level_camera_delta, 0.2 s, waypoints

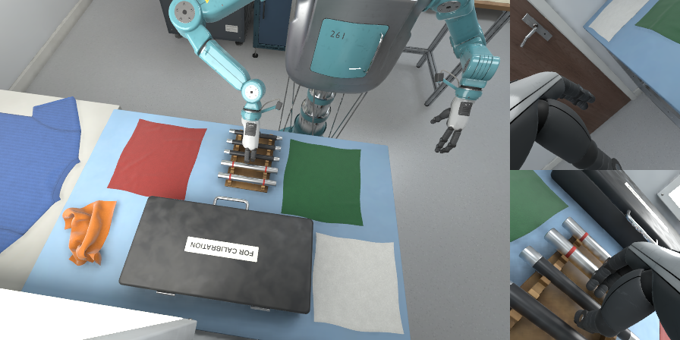R 15 790 482, 0 100 0, -15 0 -99, 30, tips 15 25 124, 21 69 125, 4 70 125. L 638 703 513, 0 100 2, 14 -2 99, 96, tips 15 12 123, 21 -106 124, 4 -106 125. Base. Camera 1683, 3 89 46, 100 -3 0

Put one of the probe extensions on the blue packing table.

R500504500500500500501t500500500i500500500m500500500 B500500500
